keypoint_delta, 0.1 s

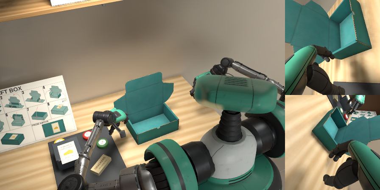R 262 909 1168, -16 93 32, -90 0 -43, 43, tips 15 19 125, 24 78 126, 6 77 126, -10 40 66, -22 39 60. L -156 940 972, -22 93 30, -65 9 -75, 77, tips 15 -1 125, 24 -92 125, 6 -93 125, -10 -40 66, -21 -39 59. Base. Camera 1912, -2 61 79, 100 4 0

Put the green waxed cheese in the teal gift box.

R503498503498502495506502499t500501499i500496500m500496499r500501500l501500500 L485500503512506472490502499t500501499i500498500m500499500r500500501l500499500 B500500500
